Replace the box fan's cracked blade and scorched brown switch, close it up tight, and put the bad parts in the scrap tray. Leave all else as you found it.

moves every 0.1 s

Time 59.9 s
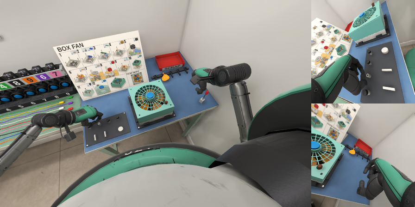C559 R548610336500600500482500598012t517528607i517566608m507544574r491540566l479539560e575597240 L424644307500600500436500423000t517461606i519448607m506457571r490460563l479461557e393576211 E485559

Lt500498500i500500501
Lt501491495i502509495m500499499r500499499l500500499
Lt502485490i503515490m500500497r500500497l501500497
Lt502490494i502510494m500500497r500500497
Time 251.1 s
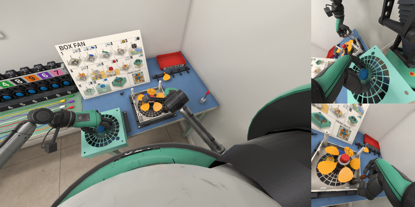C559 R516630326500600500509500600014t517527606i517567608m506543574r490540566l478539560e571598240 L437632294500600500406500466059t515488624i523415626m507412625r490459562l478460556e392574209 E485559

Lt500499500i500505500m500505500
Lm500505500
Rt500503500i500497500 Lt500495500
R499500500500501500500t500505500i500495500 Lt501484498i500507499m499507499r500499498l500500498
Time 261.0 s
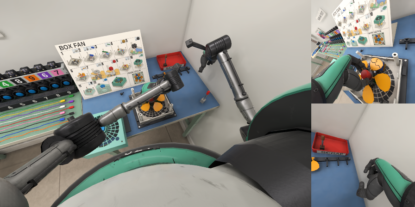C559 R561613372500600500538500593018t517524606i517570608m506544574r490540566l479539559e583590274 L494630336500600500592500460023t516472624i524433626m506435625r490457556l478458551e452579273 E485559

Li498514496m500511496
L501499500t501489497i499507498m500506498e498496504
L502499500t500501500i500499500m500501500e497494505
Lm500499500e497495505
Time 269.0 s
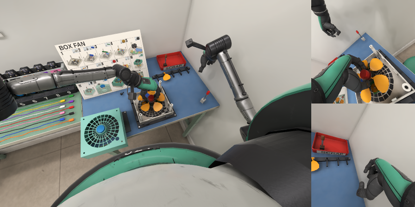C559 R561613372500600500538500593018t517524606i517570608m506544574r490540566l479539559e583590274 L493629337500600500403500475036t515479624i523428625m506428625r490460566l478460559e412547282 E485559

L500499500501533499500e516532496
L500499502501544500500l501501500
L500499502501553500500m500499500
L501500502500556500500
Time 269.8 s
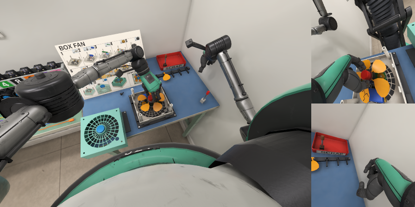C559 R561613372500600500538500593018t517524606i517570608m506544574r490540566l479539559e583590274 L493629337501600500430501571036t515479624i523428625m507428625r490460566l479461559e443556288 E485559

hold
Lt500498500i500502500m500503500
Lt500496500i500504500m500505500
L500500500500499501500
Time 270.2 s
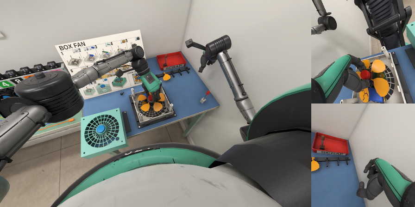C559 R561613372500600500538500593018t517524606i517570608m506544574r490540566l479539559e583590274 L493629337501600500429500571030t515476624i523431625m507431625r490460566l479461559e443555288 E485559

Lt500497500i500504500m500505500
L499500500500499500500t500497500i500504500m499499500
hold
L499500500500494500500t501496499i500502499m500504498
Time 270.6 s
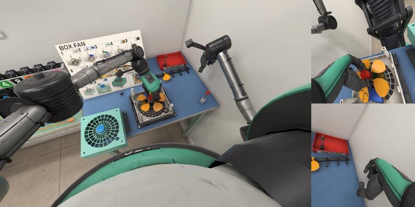C559 R561613372500600500538500593018t517524606i517570608m506544574r490540566l479539559e583590274 L493629337500600500428500569028t515474624i524433625m506430625r490460566l479461559e443555288 E485559

L499500500500475500500t502486496i499507498m500510497r500500497l500499498e463502495
L499500500500456500500t501487497i499506498m500509498l501500497
L498500498500447500500t501487497i499507498r500500497l501500497
L498500497500445499500t502484495i498509497m500509497r500500497l501500498e446497481
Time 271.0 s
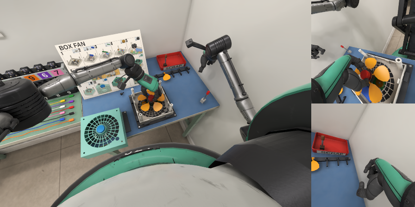C559 R561613372500600500538500593018t517524606i517570608m506544574r490540566l479539559e583590274 L493630337499600500401499514024t514472624i524433625m506432625r490460563l479461556e423557283 E485559

L499501497500451499500t503481494i498510497m499511496r500500497l500500498
L499501498499459499500t504478493i498511497m499512495r500500497l500500498
L500501497499464499500t504477492i498513497m500514495r500500497l500500498
L500501497500465500500i498513496l500499498e487502491
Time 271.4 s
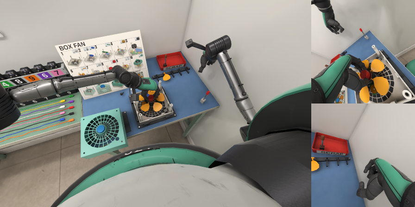C559 R561613372500600500538500593018t517524606i517570608m506544574r490540566l479539559e583590274 L493630337500600500411500455023t514471623i523433625m506432625r490460559l479461553e410552279 E485559

L500501497500464500500r500499498l500499498
L500501497499463500500t505477492
L500501497499462500500
L501500498500453500500m499515494r499499499l500499499
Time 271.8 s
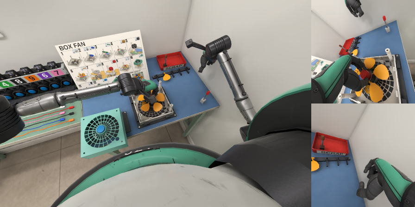C559 R561613372500600500538500593018t517524606i517570608m506544574r490540566l479539559e583590274 L493630336500600499447500415023t514471623i524433625m506432625r490459558l479460552e409559274 E485559

L501500499500444500500
L502499499500440500500
L502499500499439501500i498514496m500514495r500499499l500499499e548525505
L502499500499439501500
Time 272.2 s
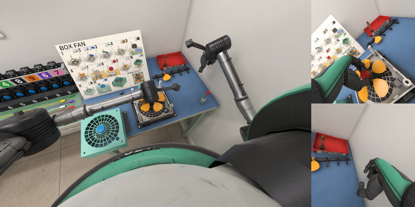C559 R561613372500600500538500593018t517524606i517570608m506544574r490540566l479539559e583590274 L494630337501600500531499405023t515472624i523434625m506433625r490458556l478458551e423572273 E485559

L502499500500440501500
L502499500499440501500e558501511
L502499499499445500500e550484519
L502499499499467501500
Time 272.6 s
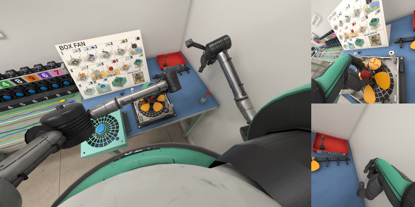C559 R561613372500600500538500593018t517524606i517570608m506544574r490540566l479539559e583590274 L494630337501600501590500457023t515472624i523434625m506433625r490458556l478458551e445573278 E485559

L502499499499488501500
L501499498
hold
Lt502483495i499509498m500509497r500499500
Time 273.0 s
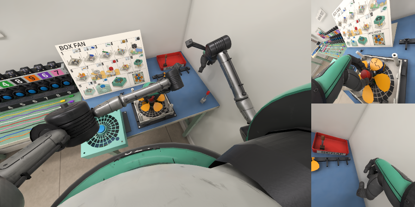C559 R561613372500600500538500593018t517524606i517570608m506544574r490540566l479539559e583590274 L494630337500600500592500461023t516472624i524433625m506434625r490458556l478458551e449572279 E485559

Lt500495499i500503499m500503499r500499500e498496504
L501499499500501500500t499501500i500499500m500499500r500501500
Lt499501500m500499500r500501500e498494504
L501500499500506500500t499502500i499499500m500498500
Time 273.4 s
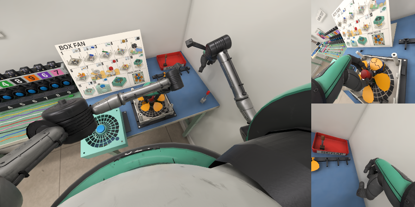C559 R561613372500600500538500593018t517524606i517570608m506544574r490540566l479539559e583590274 L494629337500600500591500459027t515473624i524431625m506431625r490458556l478458550e448571280 E485559

L500500500500527500500t500502500i499498500m500498500e474493503
L500500499500547500500t500504500i500497500m500497500
L499500498500557500500
L498500498501559500500l500500501
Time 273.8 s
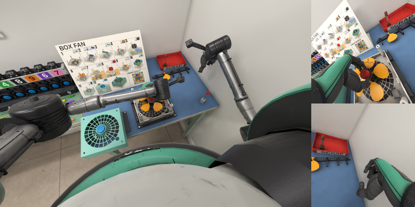C559 R561613372500600500538500593018t517524606i517570608m506544574r490540566l479539559e583590274 L494630336500600500545500411034t515477624i524428625m506428625r490458556l478458550e432567280 E485559

L498500499501560499500t500502500i500501500r500500501l500501501
L498500499500560499500i500501500r500502503l500501501e453476493
L498500499500560500500i499500500r500501505l500501504
L498500499500557500500i500499500l501501503e474467502
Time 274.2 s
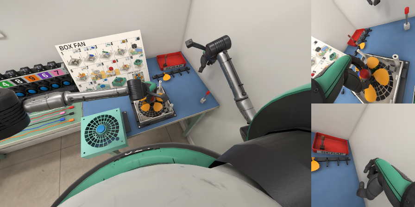C559 R561613372500600500538500593018t517524606i517570608m506544574r490540566l479539559e583590274 L494630336499600500460499409036t515478624i523427626m506427626r490460560l478459554e413558278 E485559

L498500500500545499500i500501500m501501500r500500503
L499499500500534498500r500500502l500500502
L500499500500529499500m501502499r500500502l500500502
L499499501500528500500
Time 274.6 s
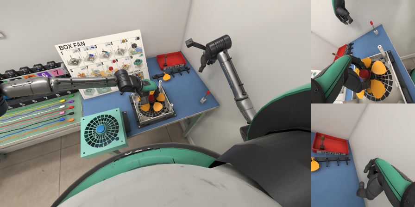C559 R561613372500600500538500593018t517524606i517570608m506544574r490540566l479539559e583590274 L493630336500600500420500440036t515478624i524428626m506426626r490460563l478460556e410546281 E485559

L499499501500527500500m500503499
L499499501500527499500l501501501
L501499501500527499500e505524495
L501499501500528499500e508530493
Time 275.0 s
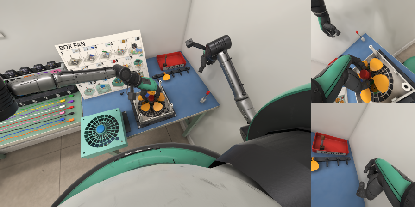C559 R561613372500600500538500593018t517524606i517570608m506544574r490540566l479539559e583590274 L493630337500600500403500476035t515478624i524428626m506428625r490460563l479461557e412548282 E485559

L500498501500534500500e518530497
L499499502501545500500m500499500
L500499502501554500500
L501500501501557500500
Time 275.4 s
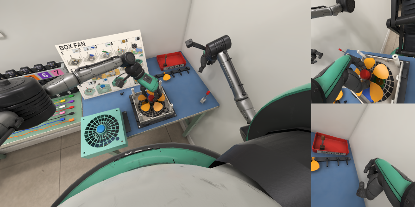C559 R561613372500600500538500593018t517524606i517570608m506544574r490540566l479539559e583590274 L493629337501600500410500543035t515478624i524429626m506428625r490460563l479461557e426557284 E485559

L502499500500549500500
L501498500500527501500i500499500r500500501l500500501
L499498500501509501500r500500502l500500502
hold
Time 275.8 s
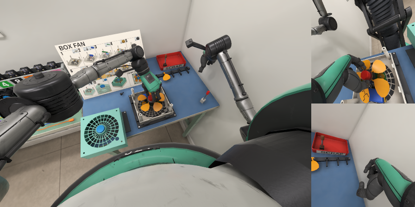C559 R561613372500600500538500593018t517524606i517570608m506544574r490540566l479539559e583590274 L493629337501600500430501571036t515478624i524428626m506428625r490460565l479461559e442555288 E485559

hold
Lr500500501
hold
L501501501
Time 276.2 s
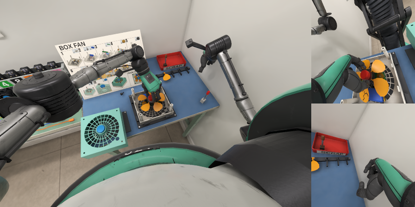C559 R561613372500600500538500593018t517524606i517570608m506544574r490540566l479539559e583590274 L493629337501600500430500571036t515479624i524428626m506428625r490460566l479461559e442555288 E485559

hold
hold
hold
Lt500497501i500505500m500504501
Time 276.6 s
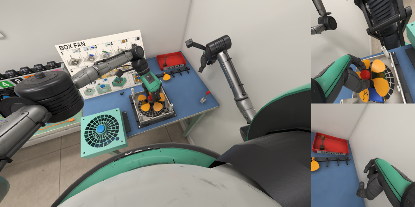C559 R561613372500600500538500593018t517524606i517570608m506544574r490540566l479539559e583590274 L493629337501600500430500571036t515478624i524428626m506428625r490460566l479461559e443555288 E485559

L500500500500499500500i500506500
Lt500496500i500506500m500505500
Lt500495500i500501500m500506500
L499500501500499500500t500495500m500502500
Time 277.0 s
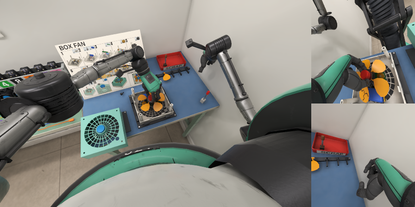C559 R561613372500600500538500593018t517524606i517570608m506544574r490540566l479539559e583590274 L493629337501600500429500570027t515474625i524432626m506432626r490460566l479461559e443555288 E485559

L499500501500495500500t500499500i500503499m500502499
L499500500500478501500t501490497i499509498m500507497r500500499l500500499e468501496
L499500500500459501500t502480494i498514497m499513495r500500497l500500497
L498500499500449500500t503472490i497516495m499515494l501500497
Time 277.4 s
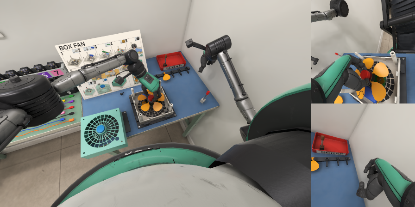C559 R561613372500600500538500593018t517524606i517570608m506544574r490540566l479539559e583590274 L493630338499600500407499536024t515473624i524434626m506434625r490460564l478461557e431556286 E485559

L498500497500446499500t503473490r500500497e444498481
L499500497500450499500t503473490i498516495m500515494r500500497l501499498
L499501497500458499500r500500497l500499498
L500501497499463499500r500500497l500500498
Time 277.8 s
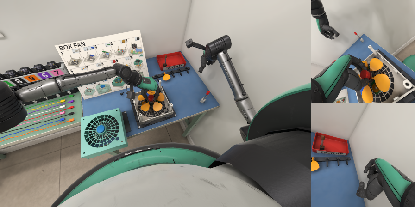C559 R561613372500600500538500593018t517524606i517570608m506544574r490540566l479539559e583590274 L493630337500600501405500469023t514472624i525434625m506433625r490460561l479460554e413554280 E485559

L500501496499465499500r500500497l500500498e486499492
L500501496499465500500e490512488
L500501497500464500500t505473490r500499498l500499498
L500500498500462500500
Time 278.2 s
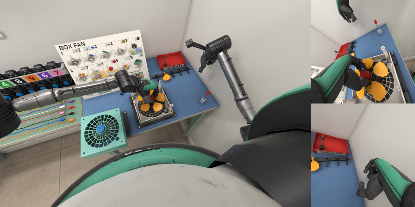C559 R561613372500600500538500593018t517524606i517570608m506544574r490540566l479539559e583590274 L493630337500600500432500426023t514471624i525434626m506433626r490459558l479459552e409556276 E485559

L501500498500454500500
L501500499499445500500i496516495r499499499l500499499
L502499499500441500500e535530499
L502499500500440501500
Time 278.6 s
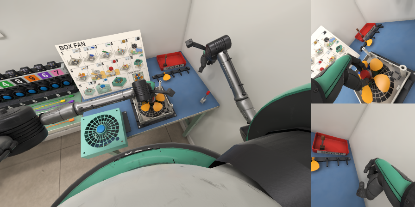C559 R561613372500600500538500593018t517524606i517570608m506544574r490540566l479539559e583590274 L494630337501600500505500400023t515472624i524434626m506433626r490458557l478458551e417569273 E485559

L502499501500439501500r500499499e554521507
L502499500499439500500
L502499500499439500500e560504509
L502499499499442501500e554486517
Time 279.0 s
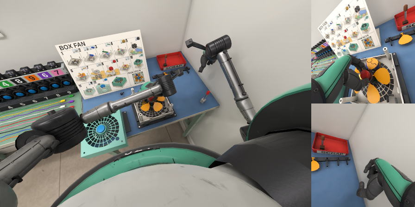C559 R561613372500600500538500593018t517524606i517570608m506544574r490540566l479539559e583590274 L494630337501600500581499441023t515472624i524434626m506434625r490458556l478458551e440576275 E485559

L502499499499462501500
L502499499499485501500e515493507
hold
hold
